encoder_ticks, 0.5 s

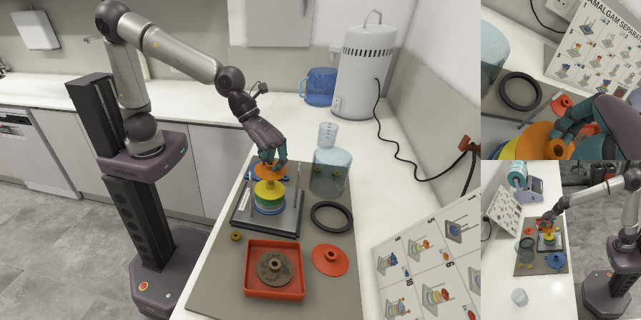R joints 31 15 25 99 -26 32 30, 577 -104 181, 2 -1 -100, 93 -37 3, 21, tips 16 28 125, 24 63 126, 7 64 125, -10 43 56, -22 42 51. Torso joints 726. Base. Camera 689 -626 567, -29 76 -57, 94 33 -5
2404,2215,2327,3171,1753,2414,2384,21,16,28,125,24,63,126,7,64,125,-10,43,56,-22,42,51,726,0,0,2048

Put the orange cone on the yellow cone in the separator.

2363,2249,2280,3219,1685,2337,2456,6,17,40,121,23,56,124,6,59,124,-10,43,56,-21,41,51,726,0,0,2048
